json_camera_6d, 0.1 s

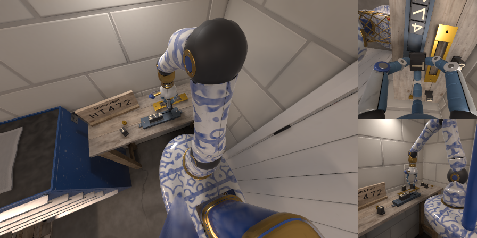R -55 -94 700, 0 48 88, -1 -88 48, 28, tips 0 -25 147, 22 14 147, -13 8 144. Base. Camera 687, 0 -48 -88
{"arm": {"position": [-0.055, -0.094, 0.700], "rotation": [-1.000, 0.009, -0.010, -0.013, -0.878, 0.479], "gripper": 0.028, "thumb": [0.000, -0.025, 0.147], "index": [0.022, 0.014, 0.147], "middle": [-0.013, 0.008, 0.144]}, "base": [0.000, 0.000, 0.000]}

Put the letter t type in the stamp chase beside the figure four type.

{"arm": {"position": [-0.075, -0.071, 0.702], "rotation": [-0.993, -0.105, 0.054, 0.118, -0.867, 0.484], "gripper": 0.014, "thumb": [0.000, -0.013, 0.142], "index": [0.010, 0.000, 0.140], "middle": [-0.007, 0.004, 0.141]}, "base": [0.000, 0.000, 0.000]}
